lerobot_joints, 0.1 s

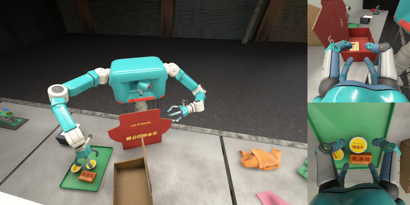R joints 82 64 -93 80 100 -69 5, 536 -375 864, 2 1 -100, 91 42 2, 81, tips 0 -46 123, 47 0 123, 0 48 123, -47 0 123. L joints 13 50 -14 116 121 -62 70, 365 170 951, 1 -98 -22, -71 -16 68, 44, tips 0 28 123, 29 0 123, 0 -29 123, -29 0 123. Torso joints 414. Base. Camera 1025 -80 1619, -77 16 -62, 21 98 -1
{"right_j1.pos": 82.4, "right_j2.pos": 64.4, "right_j3.pos": -92.6, "right_j4.pos": 79.5, "right_j5.pos": 100.5, "right_j6.pos": -69.3, "right_j7.pos": 4.9, "right_grip.pos": 64, "right_thumb_x.pos": 0.0, "right_thumb_y.pos": -46.5, "right_thumb_z.pos": 123.2, "right_index_x.pos": 47.3, "right_index_y.pos": 0.0, "right_index_z.pos": 123.3, "right_middle_x.pos": 0.0, "right_middle_y.pos": 47.6, "right_middle_z.pos": 123.2, "right_ring_x.pos": -47.3, "right_ring_y.pos": 0.0, "right_ring_z.pos": 123.2, "left_j1.pos": 13.3, "left_j2.pos": 50.4, "left_j3.pos": -14.1, "left_j4.pos": 115.8, "left_j5.pos": 120.6, "left_j6.pos": -61.8, "left_j7.pos": 69.5, "left_grip.pos": 35, "left_thumb_x.pos": 0.0, "left_thumb_y.pos": 28.2, "left_thumb_z.pos": 122.9, "left_index_x.pos": 28.7, "left_index_y.pos": 0.0, "left_index_z.pos": 123.1, "left_middle_x.pos": 0.0, "left_middle_y.pos": -28.7, "left_middle_z.pos": 123.0, "left_ring_x.pos": -29.1, "left_ring_y.pos": 0.0, "left_ring_z.pos": 122.7, "t1.pos": 413.5, "forward.pos": 0.0, "left.pos": 0.0, "turn_left.pos": 0.0}

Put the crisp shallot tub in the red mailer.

{"right_j1.pos": 81.2, "right_j2.pos": 63.8, "right_j3.pos": -92.7, "right_j4.pos": 79.5, "right_j5.pos": 99.8, "right_j6.pos": -68.2, "right_j7.pos": 5.2, "right_grip.pos": 54, "right_thumb_x.pos": 0.0, "right_thumb_y.pos": -40.8, "right_thumb_z.pos": 123.2, "right_index_x.pos": 42.6, "right_index_y.pos": 0.0, "right_index_z.pos": 123.2, "right_middle_x.pos": 0.0, "right_middle_y.pos": 40.4, "right_middle_z.pos": 123.2, "right_ring_x.pos": -43.0, "right_ring_y.pos": 0.0, "right_ring_z.pos": 123.2, "left_j1.pos": 13.2, "left_j2.pos": 50.4, "left_j3.pos": -14.1, "left_j4.pos": 115.8, "left_j5.pos": 120.6, "left_j6.pos": -61.8, "left_j7.pos": 69.5, "left_grip.pos": 34, "left_thumb_x.pos": 0.0, "left_thumb_y.pos": 28.3, "left_thumb_z.pos": 122.9, "left_index_x.pos": 28.0, "left_index_y.pos": 0.0, "left_index_z.pos": 122.8, "left_middle_x.pos": 0.0, "left_middle_y.pos": -28.1, "left_middle_z.pos": 122.5, "left_ring_x.pos": -29.6, "left_ring_y.pos": 0.0, "left_ring_z.pos": 123.0, "t1.pos": 413.5, "forward.pos": -0.2, "left.pos": 0.0, "turn_left.pos": 0.0}
